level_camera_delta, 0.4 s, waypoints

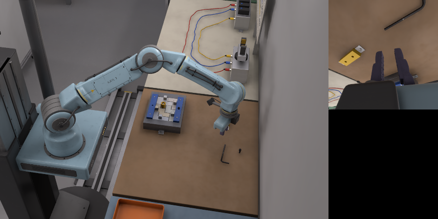R 268 1226 1142, -1 100 0, -56 -1 -83, 20. Base. Camera 2163, 1 70 71, 100 -2 0

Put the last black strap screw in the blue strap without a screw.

R551533459500444499500 B500500500
